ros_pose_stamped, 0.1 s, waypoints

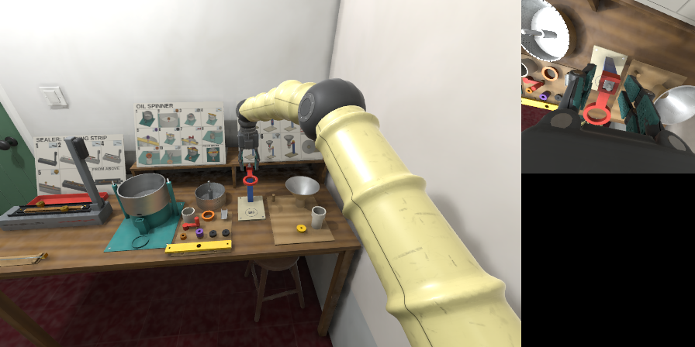R 966 62 204, 0 0 -100, 11 -99 0, 50. Camera 141 1 667, 85 1 -52, 1 -100 0
pose: {position: {x: 0.9661, y: 0.0620, z: 0.2041}, orientation: {x: 0.999, y: 0.054, z: -0.002, w: 0.000}}
gripper: {position: 0.0496}

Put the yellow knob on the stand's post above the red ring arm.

pose: {position: {x: 0.9664, y: 0.0620, z: 0.2384}, orientation: {x: 0.999, y: 0.052, z: -0.001, w: 0.002}}
